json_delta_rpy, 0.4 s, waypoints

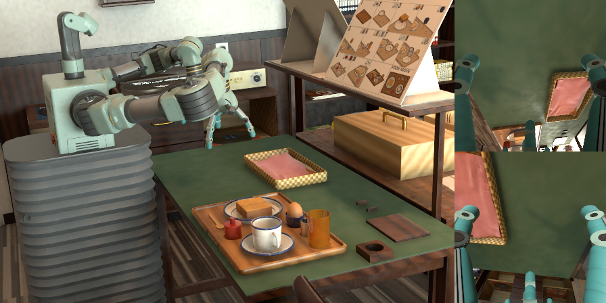R 440 -230 170, 12 15 -98, -85 53 -2, 142, tips 0 -82 146, 71 41 147, -71 41 147. L 458 28 171, 11 -15 -98, 88 47 3, 142, tips 0 82 146, 71 -41 146, -71 -41 147. Base. Camera -202 -2000 702, 32 90 -30, 93 -36 -6

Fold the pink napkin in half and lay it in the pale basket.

{"right": {"position": {"x": -43.2, "y": 38.1, "z": 22.1}, "rotation": {"roll": -0.2, "pitch": 2.0, "yaw": 0.2}, "thumb": {"thumb_x": 0.0, "thumb_y": -0.7, "thumb_z": 0.2}, "index": {"index_x": -0.6, "index_y": 0.2, "index_z": 0.0}, "middle": {"middle_x": -0.5, "middle_y": 0.5, "middle_z": 0.0}}, "left": {"position": {"x": -41.8, "y": 67.6, "z": 21.0}, "rotation": {"roll": 0.8, "pitch": 2.1, "yaw": -0.3}, "thumb": {"thumb_x": 0.0, "thumb_y": 0.8, "thumb_z": 0.0}, "index": {"index_x": 0.1, "index_y": -0.3, "index_z": -0.2}, "middle": {"middle_x": -0.3, "middle_y": -0.4, "middle_z": -0.2}}, "base": {"forward": -0.1, "left": 0.0, "turn_left": 0.0}}
